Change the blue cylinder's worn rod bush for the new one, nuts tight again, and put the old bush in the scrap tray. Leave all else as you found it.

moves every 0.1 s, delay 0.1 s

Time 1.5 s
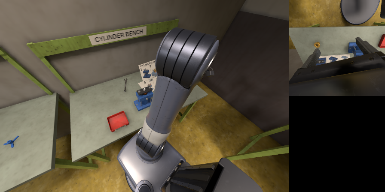C552 R569611363500600500428500431110e521529297

hold
B503498494
B510492480
B518485463
B525479449
B529477442
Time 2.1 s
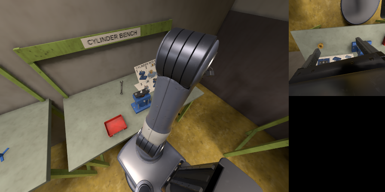C552 R569610359500600500425500434110e518528294

R500500501 B529477441
B525480449
B518485463
B509492480
hold
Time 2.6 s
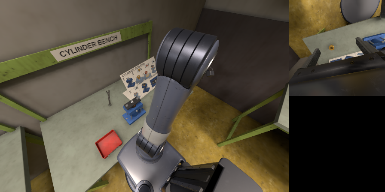C551 R569609361500600500426500433110e520526296

hold
hold
hold
hold
hold
R487502497500507500460
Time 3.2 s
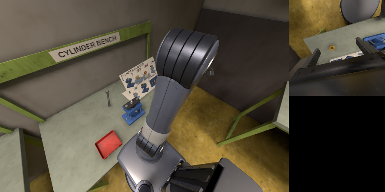C551 R568608361500600500427500432110e520526297

R473504495500515500460
R461506493500522500460
R455507492500526500460
R448508491500530500460
R443509489500533500460
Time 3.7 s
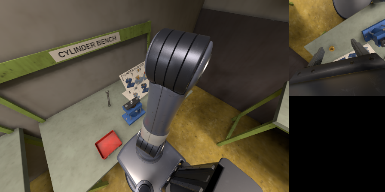C551 R553611359500600500410500457079e513524290

R441510489500534500460
R441511489500534501468
R441511489500534501500
R441511489500534501500
R440512490501535501500
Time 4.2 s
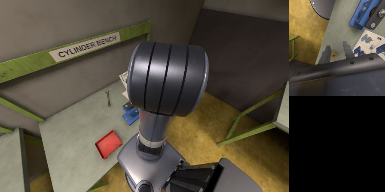C551 R522617353501600500402501519034e506523277

R441512490501535501500
R443512490500533501500
R446513491500532501500
R451513492500529501500
R457512493500526502500
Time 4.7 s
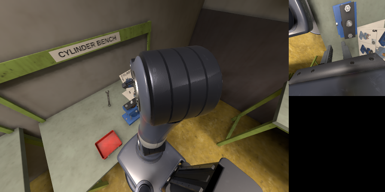C551 R490624347501600500432501574029e508523276

R462512494500523502500
R468512495500520501500
R473512496500517501500
R479511497500513501500
R487510498500510501500
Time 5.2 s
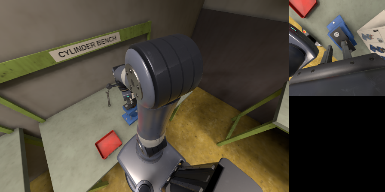C551 R472630344501600500465500594029e505523283

R493509499500507501500
R497506500500504500500
hold
hold
hold
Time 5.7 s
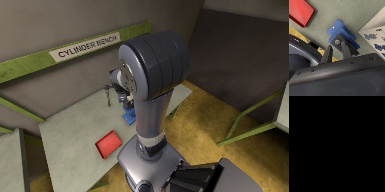C551 R467634343500600500479500598029e503524287

hold
hold
hold
R501499500
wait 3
R501507501
R502514501
R502517501
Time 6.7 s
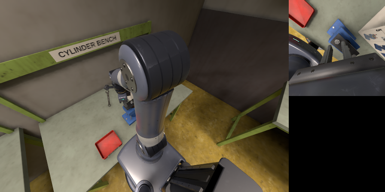C551 R467635343500600500479500598029e502524288

R501516501
R500514500
R500510500
R501507500
R501504500
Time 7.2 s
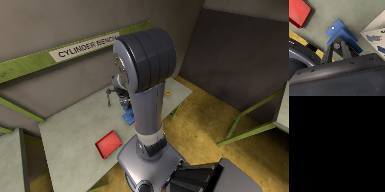C551 R467643343500600500479500598029e499525293

R500502500
hold
hold
R501500500500500500471
hold
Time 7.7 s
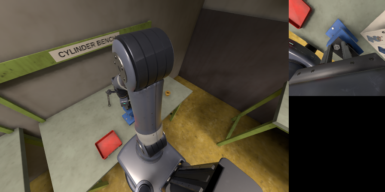C551 R467645343500600500479500598029e498525294

hold
hold
hold
hold
R500499500500490500500
R500499500500480500500
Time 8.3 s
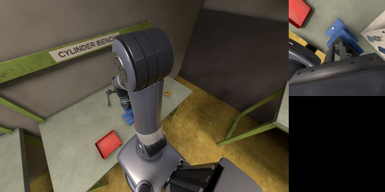C551 R468645343500600500478500597016e498525294

R500499500500474500500
R500499500500473500500
R500499501500474500500
R500499501500476500500
R500499501500485500500
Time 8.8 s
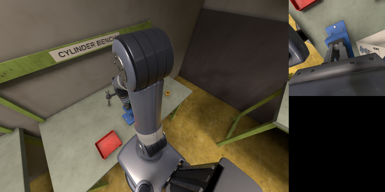C551 R467645343500600500438500579016e498525294

R500499501500494500500
hold
hold
R500499501500477500500
R500499501500453500500
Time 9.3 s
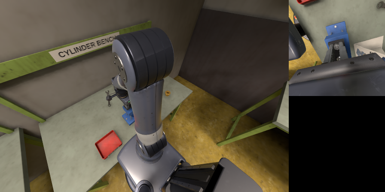C551 R468645343500600500428500569016e498525294

R500499501500444500500
R500499501500443500500
R500499501500443500500
R500499501500444500500
R500499501500443500500
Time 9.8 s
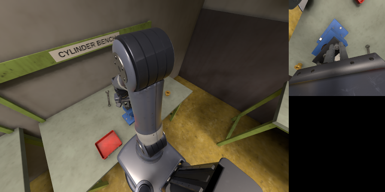C551 R468645343500600501404500471016e499525294

R500499501499442500500
R500499501499443500500
R500499501500444500500
R500499501500443500500
R500499501500442500500
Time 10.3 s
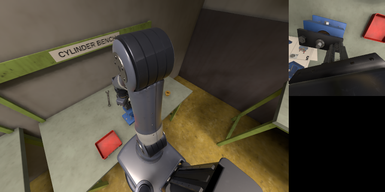C551 R468644343500600500480500402016e499525294

R500499501500443500500
R500499501500443500500
R500499501500443500500
R500499501500444500500
R500499501500443500500
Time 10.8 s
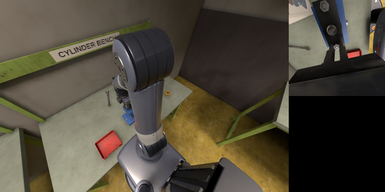C551 R468644343500600500577500436016e499525294

R500499501500444500500
R500499500500449500500
R500499500500457500500
R500499500500471500500
R500499501500485500510
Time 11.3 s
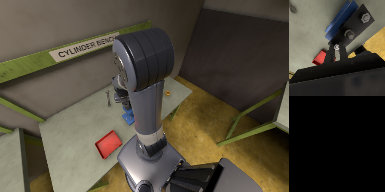C551 R468644343500600500597500522016e499525294

R500499501500494500500
hold
R501500499
R501500499500504500500
R500500500500524500500
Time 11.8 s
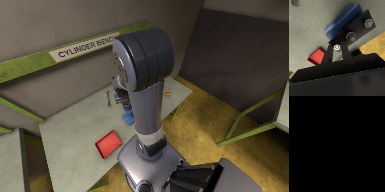C551 R468644343500600500595500530026e499525294

R500500500500546500500
R501500500500556500500
R501500500500558500500
R500500500500558500500
R500499500500558500500
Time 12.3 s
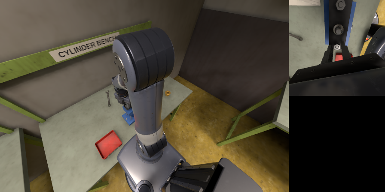C551 R468644344500600500584500445026e499525294

R500499500500558500500
R501500500501559500500
R501500500500558500500
R500500500500557500500
R500500500500557500500
